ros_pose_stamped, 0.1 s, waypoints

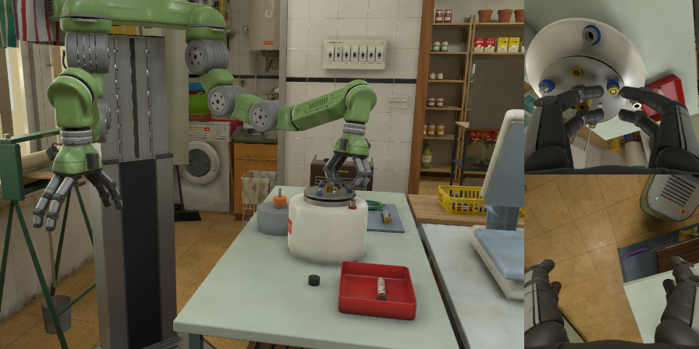R 511 -379 207, 0 -1 -100, -38 92 -1, 126, tips 19 -86 139, 18 86 140, -18 86 139, -18 -86 139. L 630 294 190, 3 -19 -98, 99 13 0, 20, tips 18 18 131, 18 -18 131, -18 -18 131, -18 18 131. Base. Camera 1479 -674 503, -76 61 -21, 62 78 1
right_pose: {position: {x: 0.5111, y: -0.3786, z: 0.2068}, orientation: {x: 0.195, y: -0.981, z: 0.004, w: 0.001}}
right_gripper: {position: 0.1261}
right_thumb: {thumb_x: 0.0186, thumb_y: -0.0861, thumb_z: 0.1391}
right_index: {index_x: 0.0184, index_y: 0.0858, index_z: 0.1395}
right_middle: {middle_x: -0.0184, middle_y: 0.0859, middle_z: 0.1393}
right_ring: {ring_x: -0.0184, ring_y: -0.0863, ring_z: 0.1392}
left_pose: {position: {x: 0.6301, y: 0.2938, z: 0.1896}, orientation: {x: 0.657, y: 0.748, z: -0.061, w: 0.073}}
left_gripper: {position: 0.0200}
left_thumb: {thumb_x: 0.0180, thumb_y: 0.0182, thumb_z: 0.1309}
left_index: {index_x: 0.0184, index_y: -0.0178, index_z: 0.1306}
left_middle: {middle_x: -0.0184, middle_y: -0.0180, middle_z: 0.1306}
left_ring: {ring_x: -0.0184, ring_y: 0.0179, ring_z: 0.1305}
base: {forward: 0.0000, left: 0.0000, turn_left: 0.000}

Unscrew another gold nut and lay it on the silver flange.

right_pose: {position: {x: 0.5108, y: -0.3790, z: 0.2069}, orientation: {x: 0.194, y: -0.981, z: 0.004, w: 0.001}}
right_thumb: {thumb_x: 0.0186, thumb_y: -0.0862, thumb_z: 0.1395}
right_index: {index_x: 0.0184, index_y: 0.0861, index_z: 0.1393}
right_middle: {middle_x: -0.0184, middle_y: 0.0862, middle_z: 0.1388}
right_ring: {ring_x: -0.0184, ring_y: -0.0860, ring_z: 0.1388}
left_pose: {position: {x: 0.6154, y: 0.2978, z: 0.1896}, orientation: {x: 0.916, y: 0.391, z: -0.085, w: 0.038}}
left_thumb: {thumb_x: 0.0180, thumb_y: 0.0181, thumb_z: 0.1310}
left_index: {index_x: 0.0184, index_y: -0.0178, index_z: 0.1305}
left_middle: {middle_x: -0.0184, middle_y: -0.0172, middle_z: 0.1304}
left_ring: {ring_x: -0.0184, ring_y: 0.0171, ring_z: 0.1304}
base: {forward: -0.0004, left: 0.0000, turn_left: 0.000}
